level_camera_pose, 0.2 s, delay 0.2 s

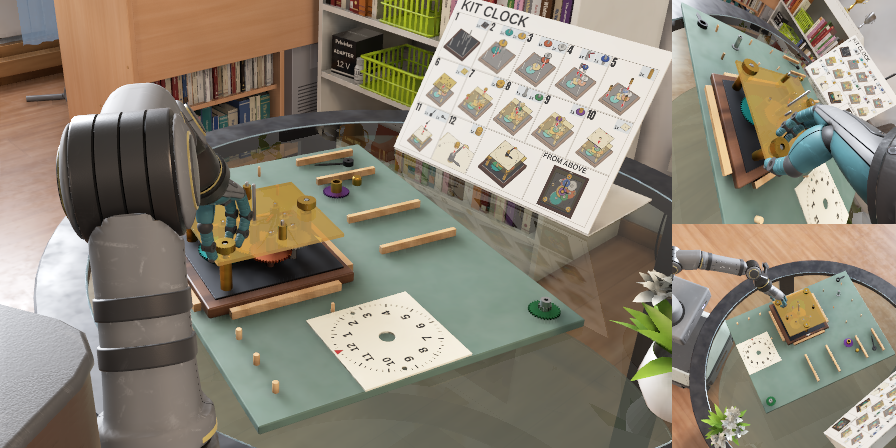R -127 553 922, 0 100 -1, 48 1 88, 33, tips 12 16 105, 20 62 105, 5 62 106. Base. Camera 649, 1 49 87, 100 -3 0
R468638481500600499548501588033t500500500i500500500m500500500 B500500500

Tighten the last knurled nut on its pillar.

R469638481501600500465501594033t499499500
